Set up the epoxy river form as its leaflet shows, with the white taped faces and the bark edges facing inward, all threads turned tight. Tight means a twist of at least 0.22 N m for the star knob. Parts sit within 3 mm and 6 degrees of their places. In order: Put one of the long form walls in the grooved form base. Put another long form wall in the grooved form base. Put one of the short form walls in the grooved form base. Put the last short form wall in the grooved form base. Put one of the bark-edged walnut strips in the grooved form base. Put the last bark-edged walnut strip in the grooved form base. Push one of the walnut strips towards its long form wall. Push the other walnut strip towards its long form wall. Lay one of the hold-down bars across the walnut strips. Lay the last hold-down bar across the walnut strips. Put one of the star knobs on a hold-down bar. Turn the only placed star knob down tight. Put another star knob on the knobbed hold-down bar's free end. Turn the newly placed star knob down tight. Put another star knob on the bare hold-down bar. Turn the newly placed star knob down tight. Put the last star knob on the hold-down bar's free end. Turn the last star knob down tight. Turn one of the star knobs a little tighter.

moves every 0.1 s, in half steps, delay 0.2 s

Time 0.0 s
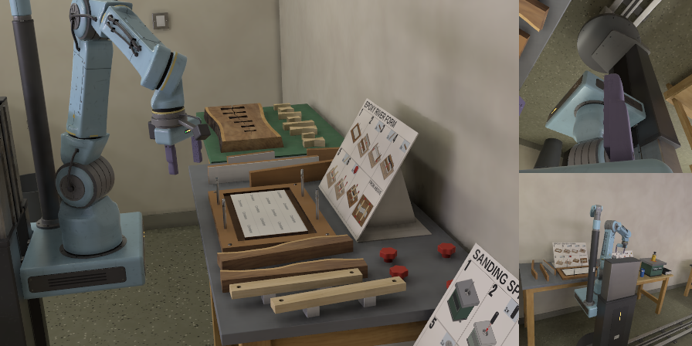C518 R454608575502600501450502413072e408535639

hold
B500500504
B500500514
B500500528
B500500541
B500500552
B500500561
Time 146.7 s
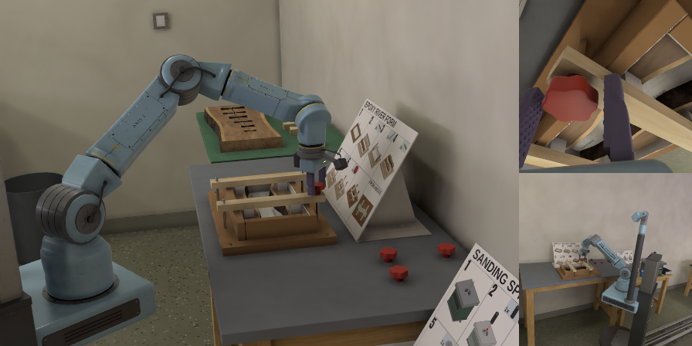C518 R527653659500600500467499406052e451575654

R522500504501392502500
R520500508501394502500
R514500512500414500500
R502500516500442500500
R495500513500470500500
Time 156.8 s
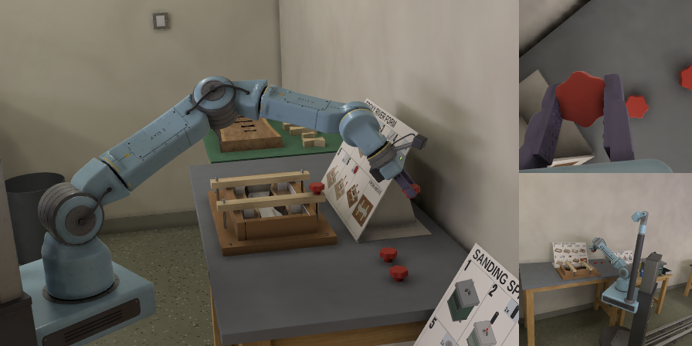C518 R575639613560579484473500404032e467582641

R393500522
R393500522500502500500
R394500523500504500500
R392500524
R392502524
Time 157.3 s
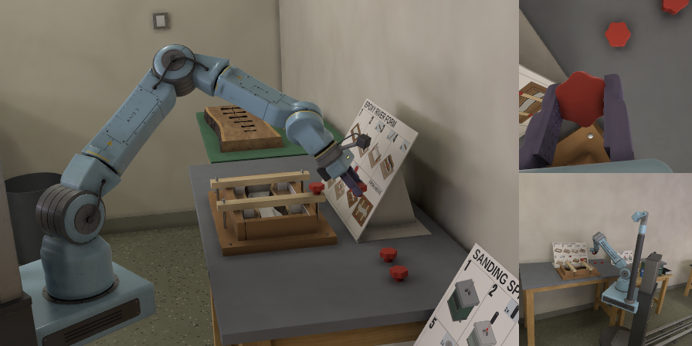C518 R545639619560578482470500405032e444566650

R395502525498504501500
R396500529
R396500536
R399500537500502500500
R401500543500504500500
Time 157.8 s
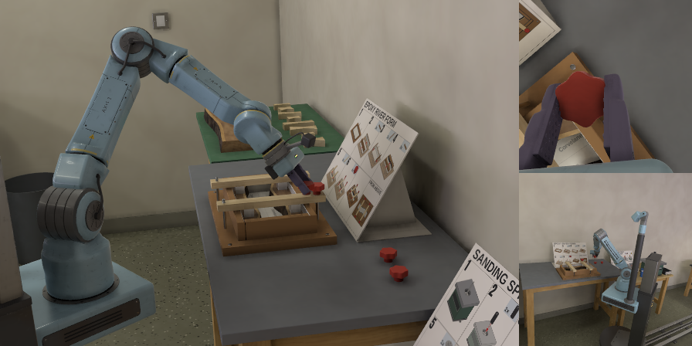C518 R516638627559578480469500405032e418557656

R402500549
R403502554498502501500
R406500554498504501500
R408500557
R411504558e385546527
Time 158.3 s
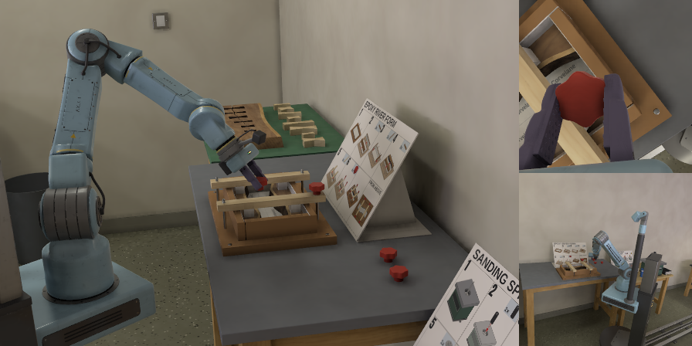C518 R489638639558578479467500406032e388561666

R422518550500502500500e406542520
R442532539e434540517
R467540523e470526514
R489534508e499510508
R500520500e508502504
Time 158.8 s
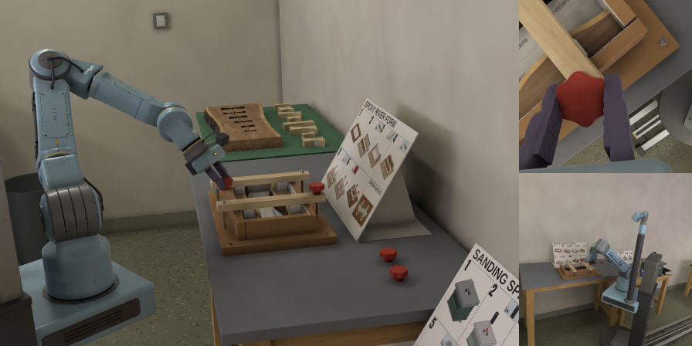C518 R471644651558578478465500406032e367571671

Re503500500
hold
hold
R500504503499500498500
R500508503
R500510500
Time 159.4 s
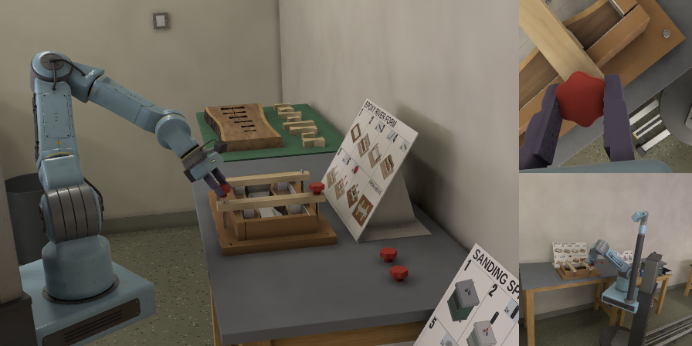C518 R471647651558578478465500406032e368572672

R502510499
R500508500
R498508501
hold
R500504503
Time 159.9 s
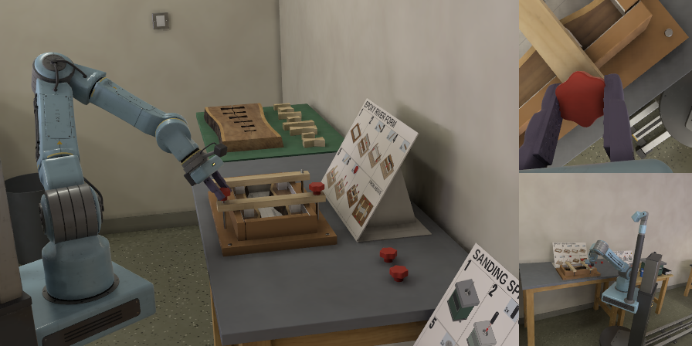C518 R471649651559578478465500406032e369573672

R500502503
R500502503500500500500
hold
hold
R500502503500500500519
